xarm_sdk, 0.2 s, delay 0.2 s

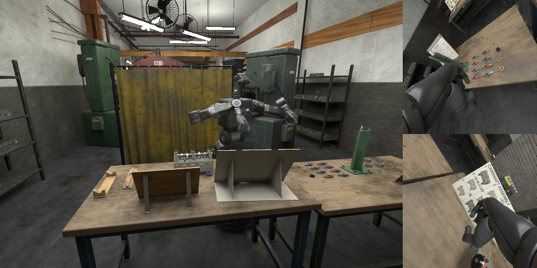R 400 -301 237, -1 -17 -99, 100 -9 0, 13, tips 17 27 107, 17 66 108, 6 44 74, -10 41 66, -21 39 60. L 401 269 227, 0 17 -98, -100 0 0, 11, tips 17 -29 107, 18 -66 108, 6 -43 74, -10 -40 66, -22 -39 60. Base. Camera 1312 -1233 590, -81 53 -26, 55 84 -1
right.set_servo_cartesian([399.6, -300.7, 237.2, 179.8, 9.8, 84.8])
right.set_gripper_position(111)
right.move_thumb(16.9, 27.4, 106.7)
right.move_index(17.5, 66.2, 108.2)
right.move_middle(6.4, 43.6, 73.8)
right.move_ring(-9.6, 40.5, 66.0)
right.move_little(-21.3, 38.8, 59.6)
left.set_servo_cartesian([400.7, 268.6, 227.3, 180.0, 10.0, -89.8])
left.set_gripper_position(98)
left.move_thumb(17.5, -28.6, 106.6)
left.move_index(17.6, -65.9, 108.2)
left.move_middle(6.3, -43.4, 74.1)
left.move_ring(-9.7, -40.0, 66.4)
left.move_little(-21.7, -38.8, 59.8)
base.move(0.0, 0.0, 0.0)

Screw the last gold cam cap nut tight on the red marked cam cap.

right.set_servo_cartesian([400.3, -270.7, 227.0, 180.0, 10.1, 89.9])
right.set_gripper_position(116)
right.move_thumb(16.5, 27.6, 106.7)
right.move_index(17.9, 66.7, 108.1)
right.move_middle(6.4, 43.7, 73.7)
right.move_little(-21.0, 39.2, 59.4)
left.set_servo_cartesian([401.1, 268.8, 227.3, 180.0, 10.0, -89.8])
left.set_gripper_position(99)
left.move_thumb(17.4, -28.6, 106.7)
left.move_index(17.9, -66.1, 108.0)
left.move_middle(6.3, -44.0, 73.5)
left.move_little(-21.6, -38.7, 59.8)
